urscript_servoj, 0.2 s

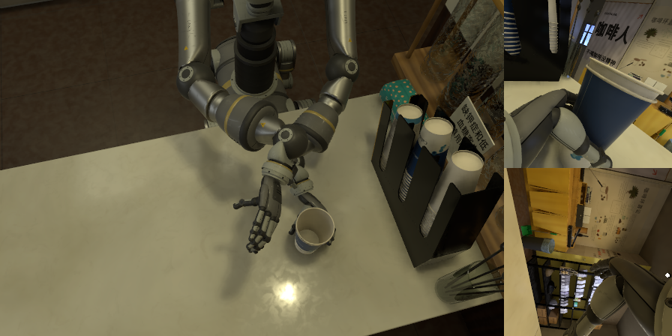R joints 92 16 -62 59 -5 -81 11, 817 -234 302, 24 -84 -49, 95 11 28, 81, tips 13 -17 100, 18 95 101, 3 96 102, -11 96 98, -24 93 82. L joints 72 -2 -76 47 -16 -57 163, 814 -55 66, 80 -45 -39, -50 -86 -5, 81, tips 12 11 103, 18 -89 104, 3 -90 105, -11 -90 103, -24 -88 85. Torso joints 250. Camera 1062 -298 1156, -40 12 -91, 24 97 2
servoj([1.5991, 0.2838, -1.0735, 1.0370, -0.0796, -1.4124, 0.1997]) # right
rq_move(0) # right
set_thumb([0.013, -0.017, 0.100]) # right
set_index([0.018, 0.095, 0.101]) # right
set_middle([0.003, 0.096, 0.102]) # right
set_ring([-0.011, 0.096, 0.098]) # right
set_little([-0.024, 0.093, 0.082]) # right
servoj([1.2645, -0.0435, -1.3202, 0.8241, -0.2842, -0.9980, 2.8383]) # left
rq_move(0) # left
set_thumb([0.012, 0.011, 0.103]) # left
set_index([0.018, -0.089, 0.104]) # left
set_middle([0.003, -0.090, 0.105]) # left
set_ring([-0.011, -0.090, 0.103]) # left
set_little([-0.024, -0.088, 0.085]) # left
set_torso([0.250])

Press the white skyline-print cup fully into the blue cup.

servoj([1.5990, 0.2828, -1.0741, 1.0368, -0.0802, -1.4129, 0.1998]) # right
set_ring([-0.010, 0.096, 0.098]) # right
set_little([-0.024, 0.094, 0.082]) # right
servoj([1.2663, -0.0089, -1.3542, 0.8852, -0.2611, -1.0300, 2.8515]) # left
set_thumb([0.013, 0.011, 0.103]) # left
set_little([-0.024, -0.089, 0.086]) # left
